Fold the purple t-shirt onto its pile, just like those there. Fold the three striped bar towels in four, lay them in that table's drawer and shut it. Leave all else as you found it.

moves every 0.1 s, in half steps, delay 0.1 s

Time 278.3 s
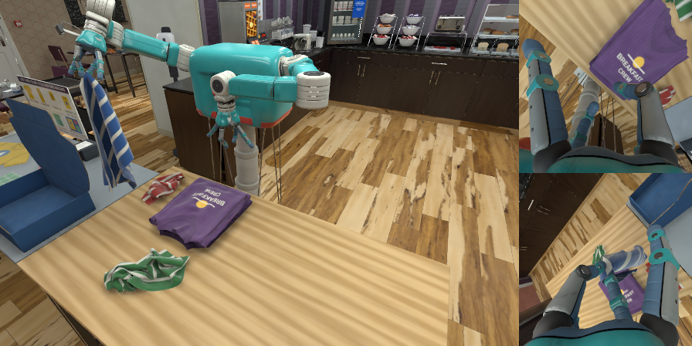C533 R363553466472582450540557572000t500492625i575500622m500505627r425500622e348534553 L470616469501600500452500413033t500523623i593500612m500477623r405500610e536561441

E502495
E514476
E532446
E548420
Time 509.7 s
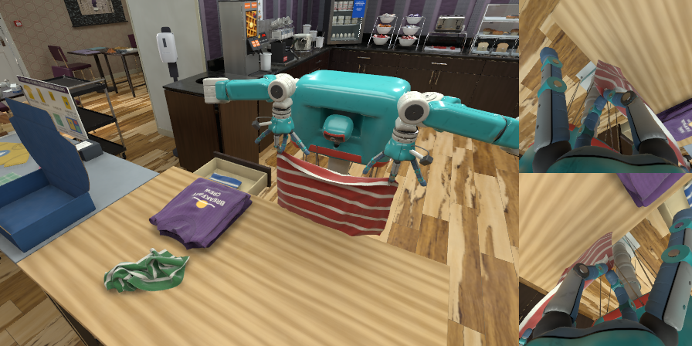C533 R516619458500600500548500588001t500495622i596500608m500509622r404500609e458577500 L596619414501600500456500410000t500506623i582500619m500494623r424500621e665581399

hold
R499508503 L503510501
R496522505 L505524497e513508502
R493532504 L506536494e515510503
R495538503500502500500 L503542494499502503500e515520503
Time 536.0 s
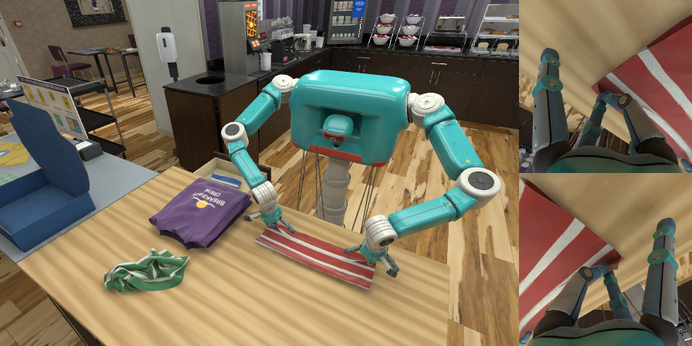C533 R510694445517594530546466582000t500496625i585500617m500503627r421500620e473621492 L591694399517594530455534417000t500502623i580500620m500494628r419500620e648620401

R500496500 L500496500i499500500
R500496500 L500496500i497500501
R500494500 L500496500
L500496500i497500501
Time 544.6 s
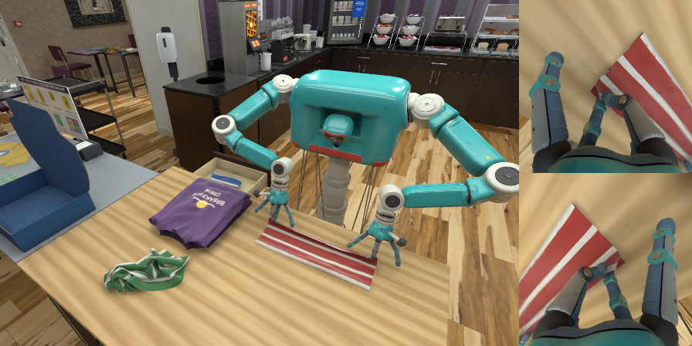C533 R510688448487596477547527584000t500496624i585500618m500504627r424500622e462617503 L593689401487596476454473416000t500501623i575500622m500494628r417500619e668618404

R486460476510498494500 L486462473512500493500
R486462473510500494500 L484464472510500494500
R484466470510500494500 L484466470510500494500
R483466468510500494500 L483468468510500494500e473476486
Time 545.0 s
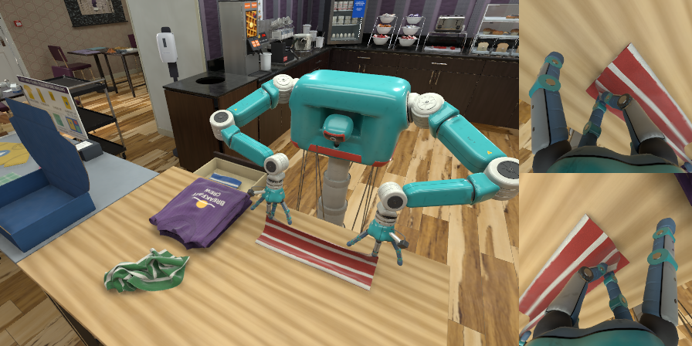C533 R507680441492599486547516587000t500496624i585500618m500504627r424500622e462610499 L589680394493599486453484413000t500501623i575500622m500494628r417500619e663611401

R481468467510500494500e507474480 L480468466510500494500
R480470466510500494500 L479470464510500494500
R480476463510500494500 L479476464510500494500
R481480465509500495500 L480480463509500495500
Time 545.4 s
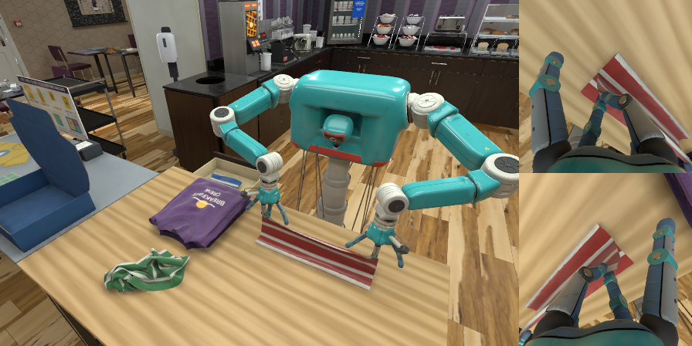C533 R503674435496600493548508587000t500496624i585500618m500504627r424500622e463606496 L586675388497600493453493412000t500501623i575500622m500494628r417500619e658608399

R479484464507500496500 L480482463507500496500
R478486462507500496500 L478486462507500496500
R479488461507500496500 L478488459507500496500
R478490459505500497500 L478490459505500497500
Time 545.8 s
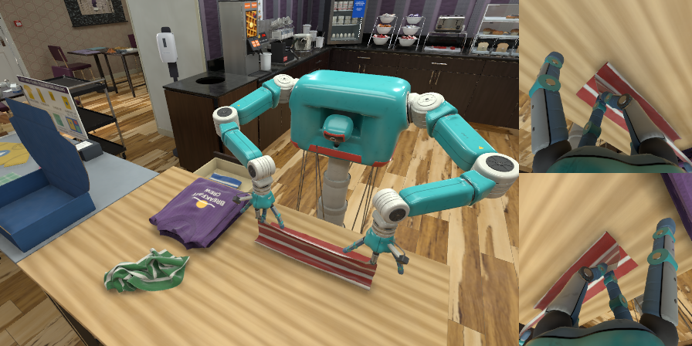C533 R498671425501600500548500588000t500496624i585500618m500504627r424500622e468604489 L580671378501600501452501412000t500501623i575500622m500494628r417500619e648606397

R478492462506500499500 L479492461505502497500
R479494461506500499500 L478496462
R481502465 L479502464502500499500
R483508471 L483506468
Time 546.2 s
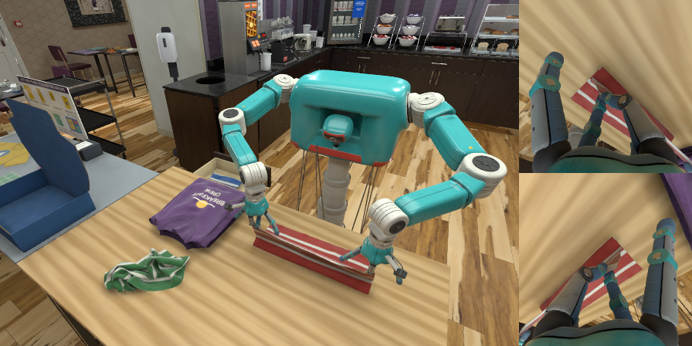C533 R493670416502600505548495587000t500496624i585500618m500504627r424500622e476604483 L576671369503600504452505413000t500501623i575500622m500494628r417500619e638606397

R487506478 L489506477
R491504484 L492504486
R496502493 L496502493
hold
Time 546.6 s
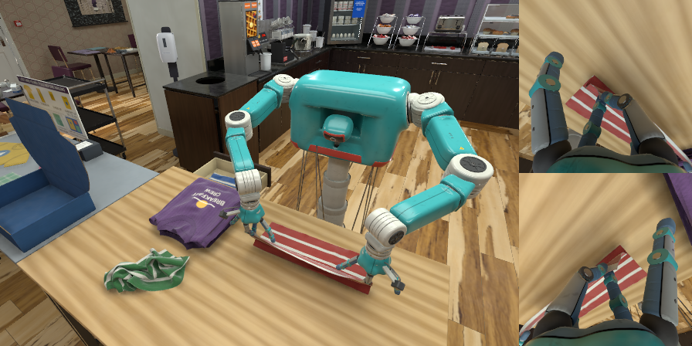C533 R490672412502600504548495588000t500496624i585500618m500504627r424500622e480605480 L573673365503600505452506412000t500501623i575500622m500494628r417500619e633607397

hold
hold
R502500508498500501500 L505500509498500501500
R507504517494500501500 L510504517495500503500
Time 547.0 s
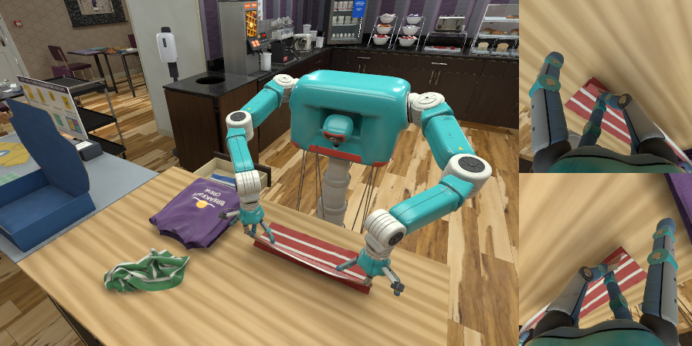C533 R490672412502600504548495588000t500496624i585500618m500504627r424500622e479605481 L573673365503600504452505412000t500501623i575500622m500494628r417500619e634607397

R513508522490500503500 L514508524491500505500
R516512528490500506500 L515508529490500506500
R516514530490500506500 L516512528490500506500
R515514529491500505500 L516512528490500506500
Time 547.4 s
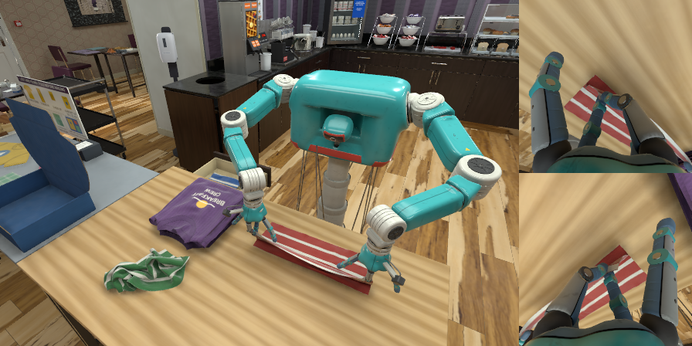C533 R493675417499600497548503588000t500496624i585500618m500504627r424500622e472606486 L576675369499600498452498412000t500501623i575500622m500494628r417500619e643608397

R515516526491500505500 L515516529492500507500
R515518526491500505500 L514516527492500507500
R514518527491500505500 L515518526491500505500
R512518525490500503500 L515518526491500505500
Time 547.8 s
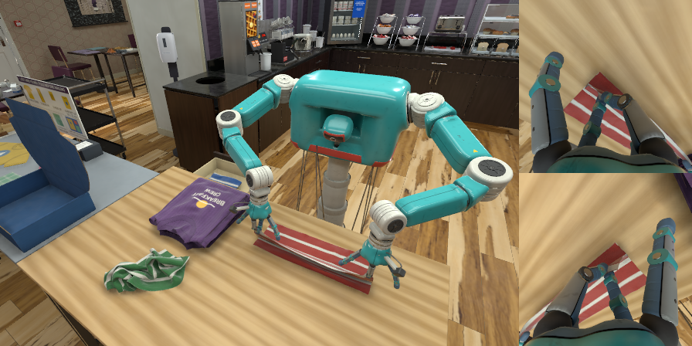C533 R496679422495599491548510587000t500496624i585500618m500504627r424500622e468608491 L578679375495599491452489413000t500501622i575500622m500494628r417500619e650610398

R514520524490500503500 L515520526491500505500
R515518526491500505500 L515518526491500505500
R515516529493500504500 L515516526493500504500
R514514527493500504500 L515516529493500504500
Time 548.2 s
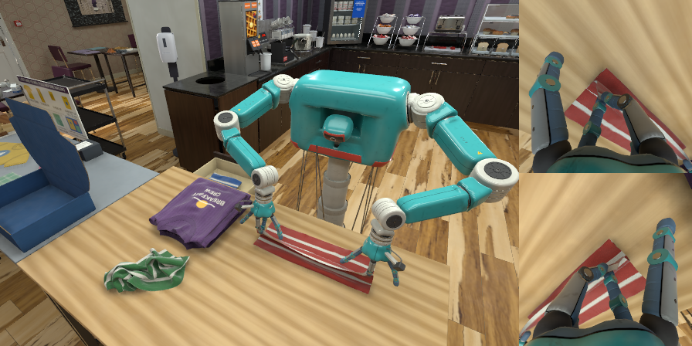C533 R499684427492598484547518586000t500496624i585500618m500504627r424500622e465611495 L582684380491598485453482414000t500501622i575500622m500494628r417500619e656613399

R514516527493502504500 L515514529493500504500
R516514528495502503500 L517514529495498503500
R517510529495500503500 L517512529495498503500
R516510530495500503500 L517510529497500502500
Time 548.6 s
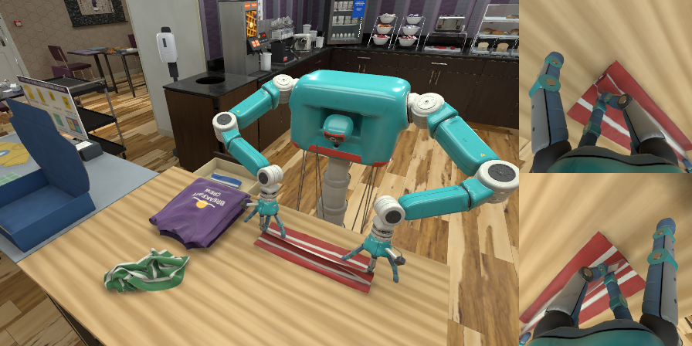C533 R502687433490597480547523585000t500497624i585500618m500504627r424500622e464613498 L585687386489597480454477414000t500501622i575500622m500494628r417500619e661615401

R515508529497500502500 L515506526497500502500
R513504522 L512504525
R511502519498500501500 L509502520
R506502515 L508502514
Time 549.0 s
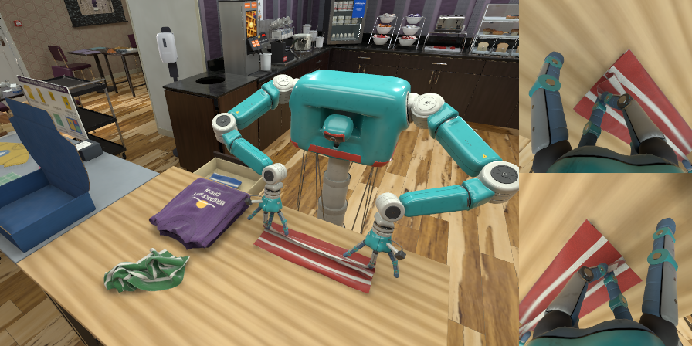C533 R505689438489597478547525585000t500497624i585500618m500504627r424500622e463615500 L588689391488597478454475415000t500501622i575500622m500494628r417500619e664617402

R503500510 L505500509497500499500
R502498503
hold
hold
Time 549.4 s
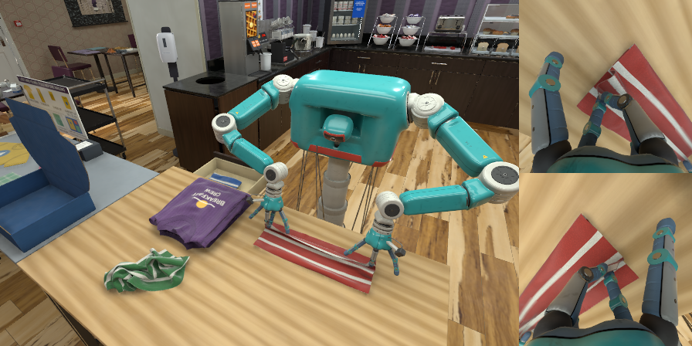C533 R506690440488597477547526585000t500497624i585500618m500504627r424500622e463615500 L588690392488597477454474415000t500501622i575500622m500494628r417500619e664617403

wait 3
R502498503 L504498502
R502498508499500503500 L506498506500502500500
R504498511 L508498509
R505498513 L509498511
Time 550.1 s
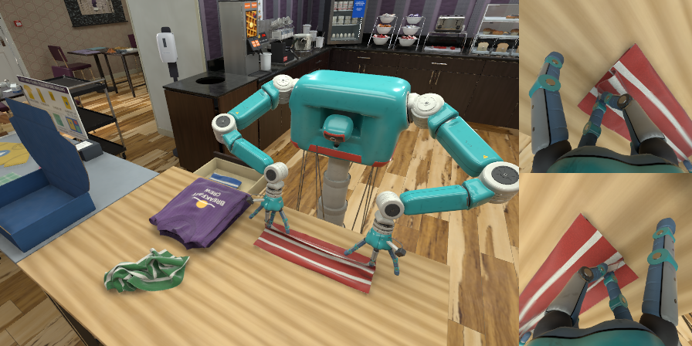C533 R506690440487597477546526585000t500497624i585500618m500504627r424500622e463616500 L589690393488597477453474415000t500501622i575500622m500494628r417500619e665617403

R506500515 L509498511501500502500
R506500515 L509498511
R505500513501500502500 L510500513500500500500
R505500513 L508502514
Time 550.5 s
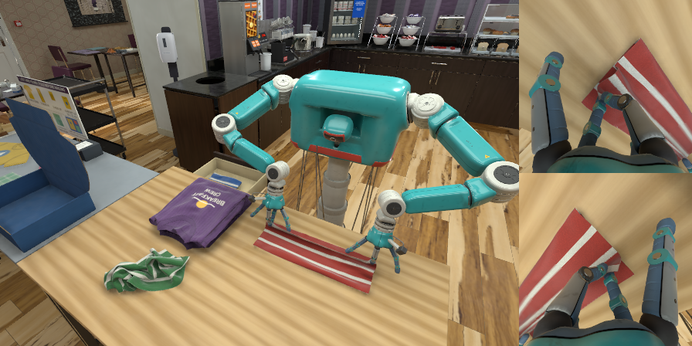C533 R507690443487597477546526585000t500497624i585500618m500504627r424500622e462616501 L591690395487597478453474415000t500501622i575500622m500494628r417500619e667617404

R505500513 L507502512
R504500511 L506500510e502496499
R505500509 L505498509
R504500507 L503498505
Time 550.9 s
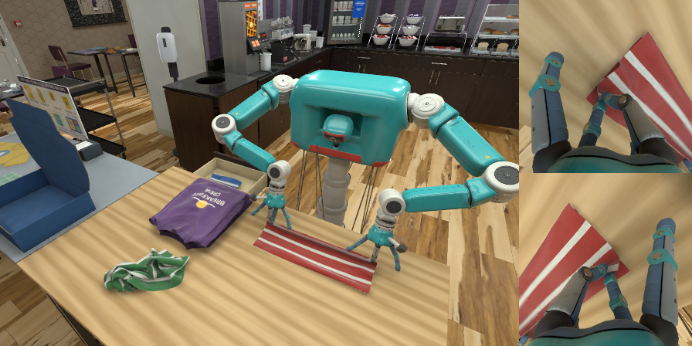C533 R508691445487597478546526585000t500497624i585500618m500504627r424500622e462617502 L592691398487597478453474415000t500501622i575500622m500494628r417500619e667617404

hold
hold
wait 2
R499498503500496500500 L504498502500504500500
R500498504500492500500 L505498504500508500500
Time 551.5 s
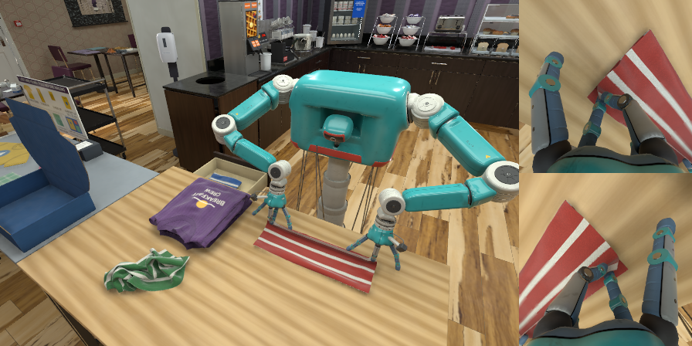C533 R509691446487597477546526585000t500497624i585500618m500504627r424500622e462617502 L592691398487597478453474416000t500501622i575500622m500494628r417500619e668617404

R501498506500490500500 L506498506500510500500
R501498506500488500500 L506500506499512498500
R502500508499486498500 L504500507497514499500
R502500508499486498500 L504500507498514501500
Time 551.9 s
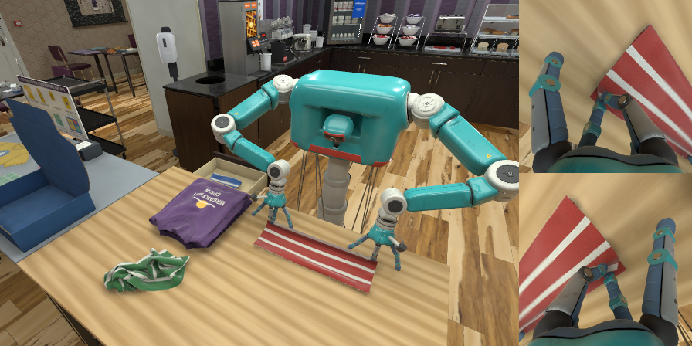C533 R509691447489597476539526588000t500497624i585500618m500504627r424500622e461617503 L593691399486597479446474420000t500501622i575500622m500494628r417500619e669616404

R503500510500490500500 L507500508500510500500
R505500509500492500500e497494499 L507500508500510500500
R504502507500492500500 L504500507500508500500
R501502506498492501500 L504500507500508500500
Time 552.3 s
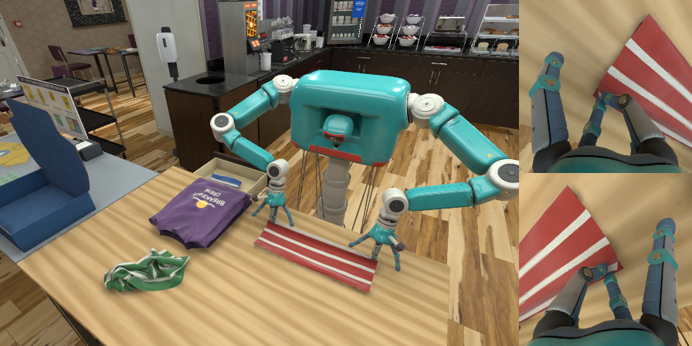C533 R510692448492597475532526591000t500497624i585500618m500504627r424500622e460616504 L594692401484597480439474425000t500501622i575500622m500494628r417500619e670616404

R501502506498494501500 L504500507500506500500
R503500505500496500500 L503500505500504500500
hold
hold
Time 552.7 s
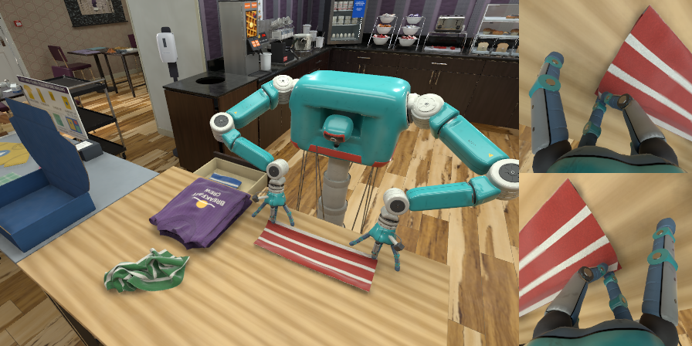C533 R510693449493597475528526592000t500497624i585500618m500504627r424500622e460616504 L594692402483597481437474427000t500501622i575500622m500494628r417500619e671616404

R501498502
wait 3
R502498503 L502498503
R503500505503500501500 L503500505
R504504507 L504504507501500497500
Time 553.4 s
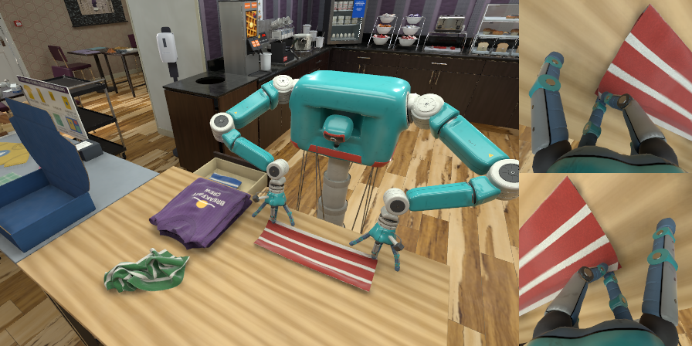C533 R510693450493597476528525592000t500497624i585500618m500504627r424500622e460616504 L594693402483597481437474427000t500501622i575500622m500494628r417500619e671616405

R504506507503500501500 L504504507502500496500
R504506507504500500500 L504504507
R504504507 L504502507502500499500
R503502505502500499500 L503502505502500499500
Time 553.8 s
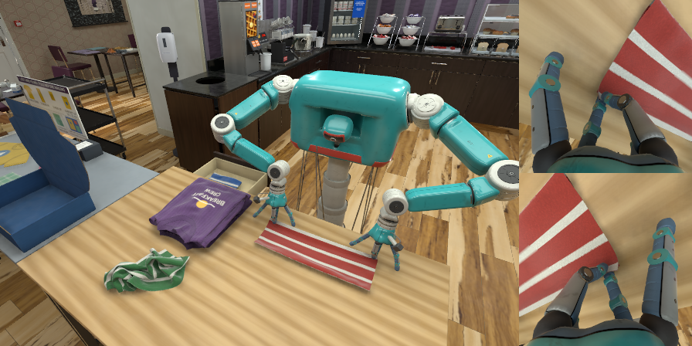C533 R511695451493597478528523593000t500497624i585500618m500504627r424500622e461617504 L595694403485597482436476427000t500501622i575500622m500494628r417500619e670617405

L502500503
R499498503
hold
R501498502
hold
Rt500525480m500459467 Lt500478482m500542467r498500498
Rt500516487i503500498m500470479r495500498 L501498502t500486489i506500498m500532479r496500497
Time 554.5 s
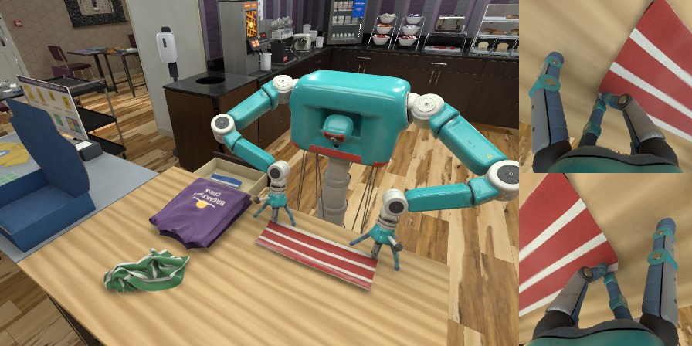C533 R511695451493597478528523593000t500497624i585500618m500504627r424500622e461617504 L595695404485597482436477426000t500501622i575500622m500494628r417500619e670617405

Rt500499495i504500497m500491491r488500494 L502498503t500504497i512500494m500511490r494500496
R502496503t500488500i509500493m500513497r485500491 L502498503502500499500t500513501i515500491m500489497r489500492
Rt500486500m500518498 L502496503t500518502i514500490m500485496
R502498503t500485501m500519496 L502496503t500518502m500483495r494500495
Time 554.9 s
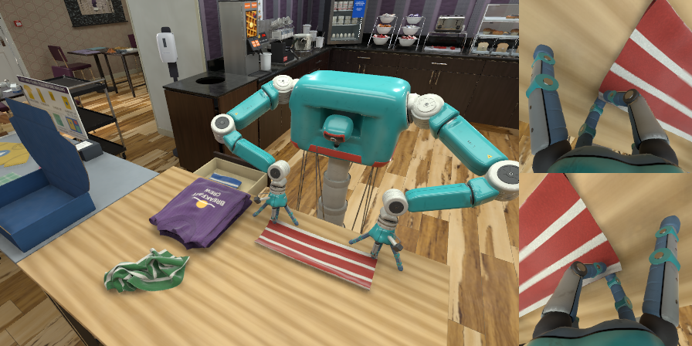C533 R512695452493597478528523593010t500487623i591500613m500510624r411500615e461617504 L596695404486598483436478426010t500512622i590500614m500489624r410500614e670617405

R502498503t500493500m500511499r497500497 Lt500508501i507500495m500490499r497500497
R504498502502498499500t500499500i503500497m500503500 L502498503t500501500m500497500r497500497
R504496502r496500497 Lr497500498
R501496502500500500500m500498501 L502496503
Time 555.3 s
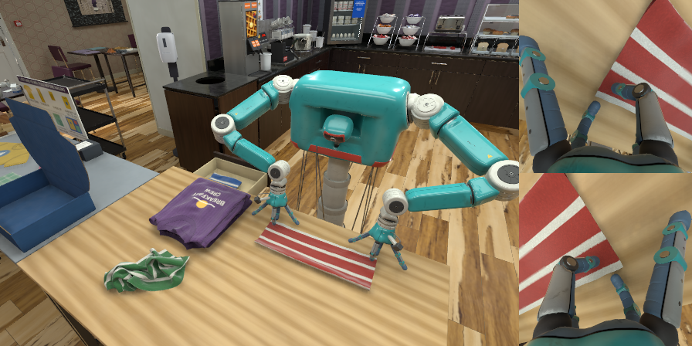C533 R512695452494598479528522594026t500481623i594500611m500520623r411500615e461617504 L596694405486598483436478426026t500520623i595500609m500480623r409500613e671617405

Ri503500497r497500498 Lt500499500r497500497
R501498502r497500497 Li502500498r496500496
Rr496500497
Rr496500496
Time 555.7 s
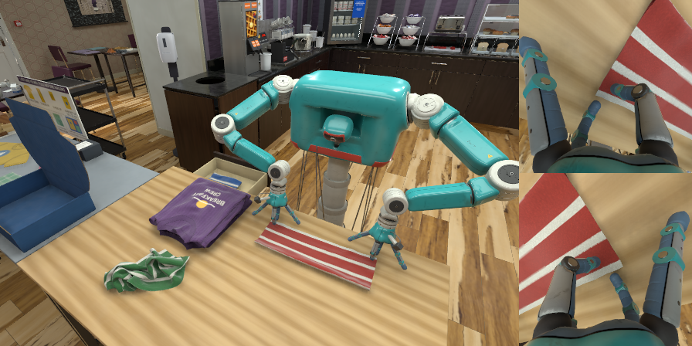C533 R512695452494598479528522593024t500481623i593500611m500519623r407500611e461617504 L596694405486598483436478426025t500519623i595500610m500481623r405500609e671617405

hold
R502496503
R505494509 L502496508
R507490512 L506492515
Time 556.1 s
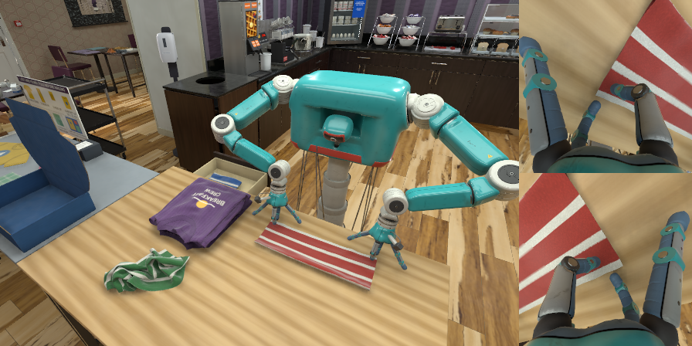C533 R513695453494598479528522593024t500481623i593500611m500518623r404500609e461617504 L596694405486598483436478426025t500519623i595500610m500481623r404500608e671617405

R509484511500502500500 L506486515502498499500
R510478508504504500500 L504480511503496498500
R509476504506506499500 L501478506504492495500
R509474499508506498500 L499476503506490494500
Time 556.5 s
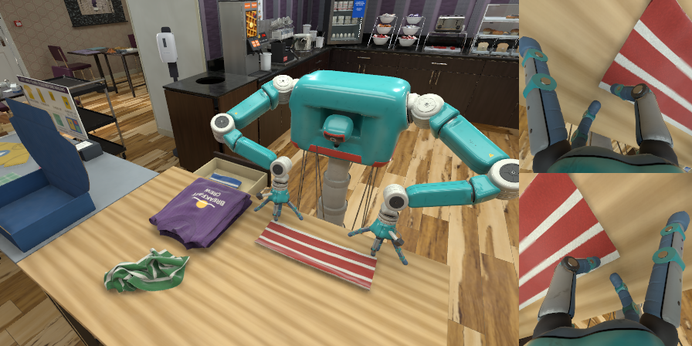C533 R514691455494598481531520593024t500481623i593500611m500518623r404500608e461616503 L597691407488598485438481424025t500519623i595500610m500481623r404500608e671615405

R508472498510508497500 L499472503508490493500
R508468498510508497500 L501468502509490495500e489476490
R508468498510506497500 L501470502509492495500e492478491
R506470499508506498500 L500472500506492494500
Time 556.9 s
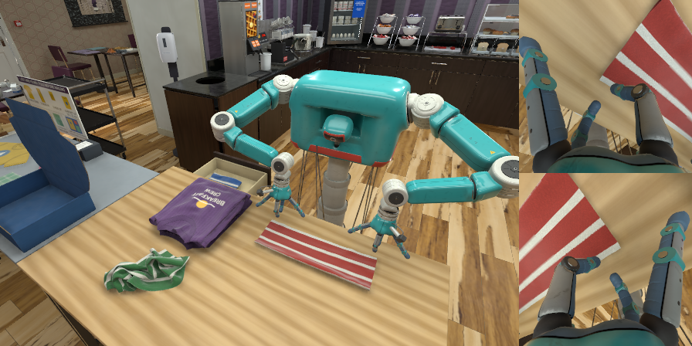C533 R516685454495599489536512593024t500481623i593500611m500518623r404500608e462613500 L597685408493599490443488419024t500519623i595500610m500481623r404500608e669611403

R506476499506504499500 L500476500504494495500
R506480499504504500500 L500480500503496498500
L501488502
hold
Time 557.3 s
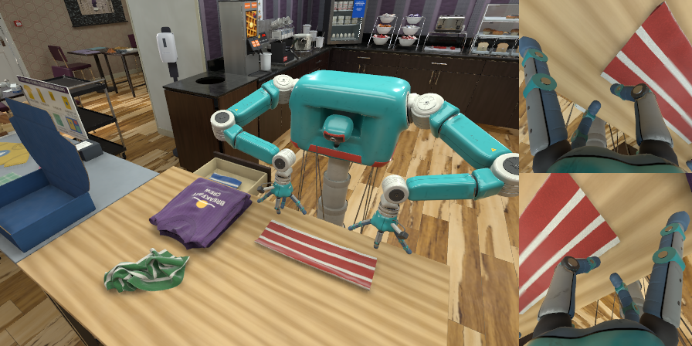C533 R517681454495600492539509592024t500481623i593500611m500518623r404500608e462611499 L597682408495600492446491416024t500519623i595500610m500481623r404500608e669610402

hold
hold
hold
R506492494502492499500t500496500m500505500 L503494498502498499500
R511488487502482499500t500490500m500510500 L508488493
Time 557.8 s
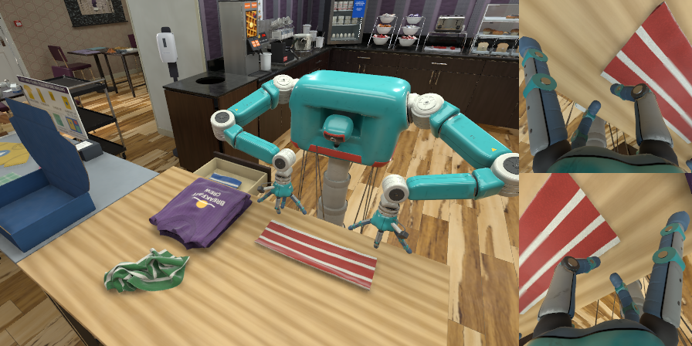C533 R517681453496600493537508593025t500480623i593500611m500519623r404500608e462611498 L597681408496600493446492416024t500519623i595500610m500481623r404500608e669610402

R518484480503474498500t500491500 L513484490503498498500
R522484475504470500500 L513482490503496498500
R524484474504468500500e523482468 L512480488503496498500
R523486472504466500500 L513480487505496497500
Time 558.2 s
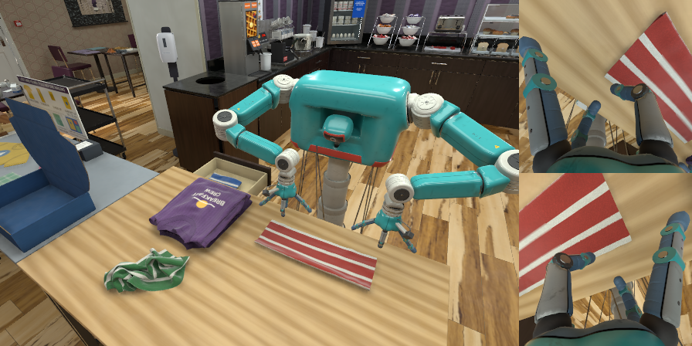C533 R521678448498600495516505599043t500471623i593500611m500528623r404500608e466608493 L600678405497600495448495415024t500519623i595500610m500481623r404500608e671606402

R523488472503468498500 L514482489505496497500
R523490472505468497500 L513482490503496498500
R522492471504468500500 L512480488503496498500
R522494471504468500500 L511480487503496498500
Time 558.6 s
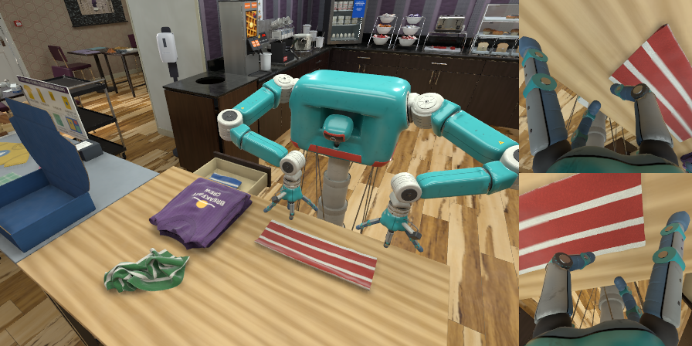C533 R526677441499600498492501600043t500471623i593500611m500528623r404500608e472606486 L602674403499600499451498413024t500519623i595500610m500481623r404500608e673603402

R523496472503468498500 L511482487503496498500
R522498471502468499500 L512482488
R524500470500466500500 L510482489500496500500
R525500467498466501500 L510484489500496500500
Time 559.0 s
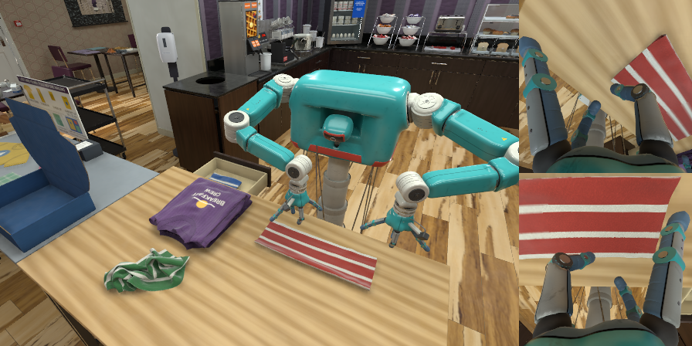C533 R531677435500600501467499594043t500471623i593500611m500528623r404500608e479606481 L605671400500600500453500412024t500519623i595500610m500481623r404500608e675600403

R522502466498468501500 L510484489500496500500
R522506466500468500500 L508484490500496500500
R523508468500468500500 L507482489500496500500
R523508468499468498500 L508482486499496498500
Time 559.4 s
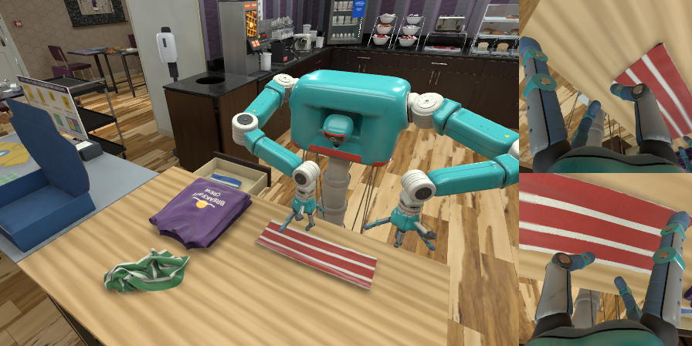C533 R536679427500600501445499584043t500471623i593500611m500528623r404500608e487606476 L606668397500600500456500410024t500519623i595500610m500481623r404500608e677598403

R523508468499466498500 L508482486499496498500
R521510469498466501500 L509480488500496500500
R520514472498468501500 L510478485500496500500
R520518472500468500500 L512474481500494500500
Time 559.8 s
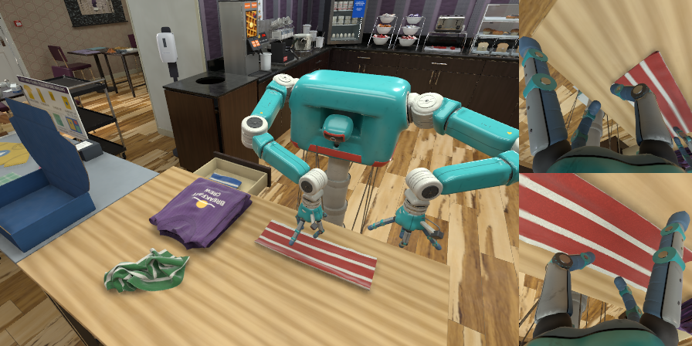C533 R540681420500600500426500567043t500471623i593500611m500528623r404500608e495608473 L608664394501600500459500409024t500519623i595500610m500481623r404500608e678596404

R520528474500470500500 L514468476500490500500
R518540475500472500500 L515464470500488500500
R513544483498478501500 L513466471500488500500
R508542493498486501500 L510470478500488500500
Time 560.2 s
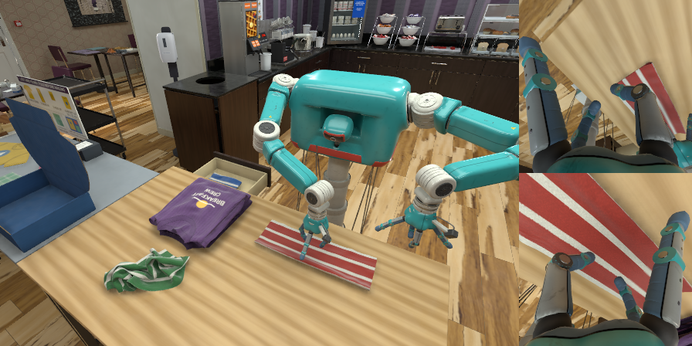C533 R544690414500600501414499551043t500471623i593500611m500528623r404500608e506613471 L611657388500600500466500406024t500519623i595500610m500481623r404500608e680592404

R502534499499492498500 L505476485500492500500
R500524500 L502484492500494500500
R501510502 L502490496
hold
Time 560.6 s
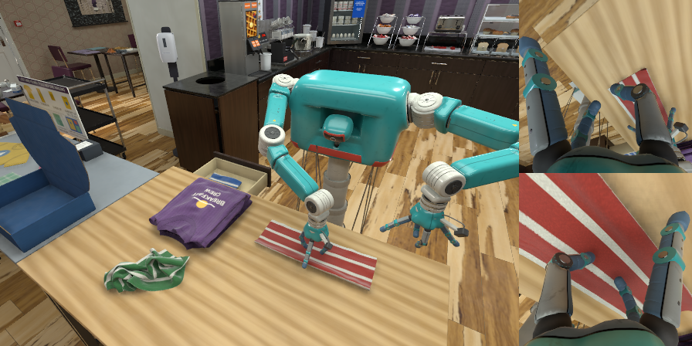C533 R544696414501600500412500548043t500471623i593500611m500528623r404500608e508616471 L612654385501600500471501404024t500519623i595500610m500481623r404500608e680590405

hold
hold
R500498500
R501500502
R501502502
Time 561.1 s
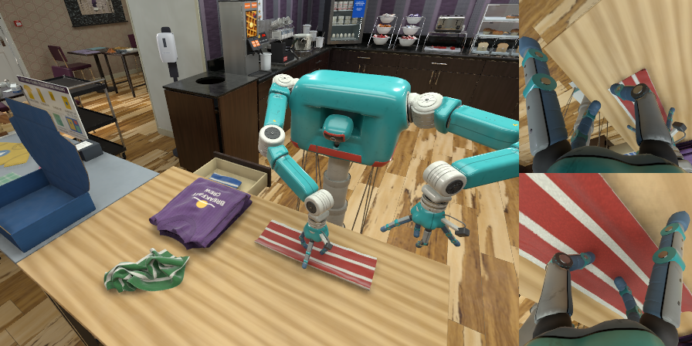C533 R544696414500600500412500548043t500471623i593500611m500528623r404500608e508616472 L612654385501600500471501404024t500519623i595500610m500481623r404500608e681590405

R501502502
R501502502
hold
R501500502
